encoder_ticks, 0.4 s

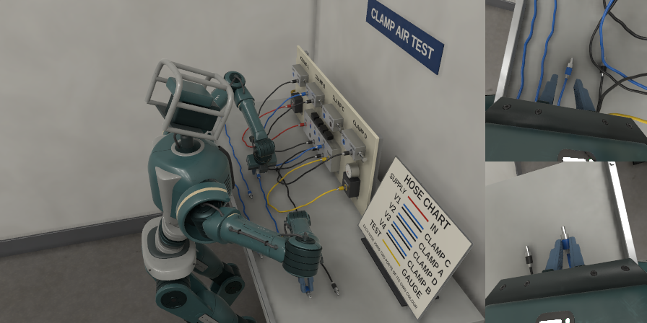R joints 106 55 -129 133 -107 94 -12, 315 -320 51, -1 -50 -87, -100 0 1, 14. L joints 109 47 -130 132 -102 92 -8, 324 293 61, 1 51 -86, 100 -2 0, 32. Torso joints 367. Base. Camera -59 -1251 1228, 16 80 -58, 97 -23 -4
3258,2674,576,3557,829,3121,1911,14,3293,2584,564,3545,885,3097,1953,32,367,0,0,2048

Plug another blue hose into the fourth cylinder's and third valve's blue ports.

3258,2674,576,3557,829,3121,1912,0,3200,2652,587,3536,754,3105,1866,32,367,0,0,2048
